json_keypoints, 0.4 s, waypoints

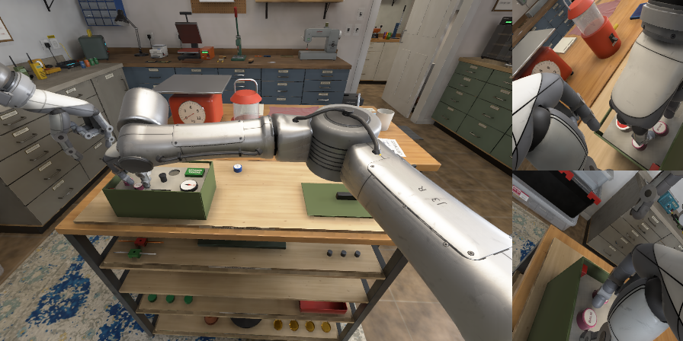R 554 331 952, 18 -1 -98, 25 97 3, 18, tips 15 26 134, 17 73 136, 7 48 69, -11 46 61. L 560 407 1044, 0 0 -100, -88 48 0, 32, tips 13 -18 134, 16 -84 135, 7 -47 80, -11 -43 72. Base. Head 3 36. Camera 142 8 1301, 81 4 -59, 5 -100 0
{"right": {"points": [531.6, 332.2, 1069.7, 548.9, 312.2, 951.1, 558.6, 349.0, 952.4], "thumb": [14.6, 26.3, 134.2], "index": [17.0, 73.3, 135.6], "middle": [7.3, 47.8, 69.2], "ring": [-10.7, 45.6, 61.2]}, "left": {"points": [560.3, 406.9, 1164.5, 537.6, 419.7, 1044.5, 582.9, 394.9, 1044.4], "thumb": [13.2, -17.6, 133.8], "index": [15.9, -84.2, 135.3], "middle": [6.6, -46.7, 80.1], "ring": [-10.8, -43.3, 71.5]}, "base": [0.0, 0.0, 0.000], "head": [0.046, 0.629]}

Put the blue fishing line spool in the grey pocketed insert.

{"right": {"points": [575.7, 287.2, 1108.9, 587.0, 264.6, 989.7, 599.9, 304.5, 990.8], "thumb": [14.3, 23.8, 134.2], "index": [16.0, 77.1, 135.6], "middle": [6.3, 47.2, 79.2], "ring": [-10.7, 43.4, 69.9]}, "left": {"points": [560.1, 406.7, 1164.7, 537.5, 419.6, 1044.7, 582.7, 394.8, 1044.6], "thumb": [13.1, -17.8, 133.7], "middle": [6.6, -46.8, 80.2], "ring": [-10.8, -43.3, 71.2]}}
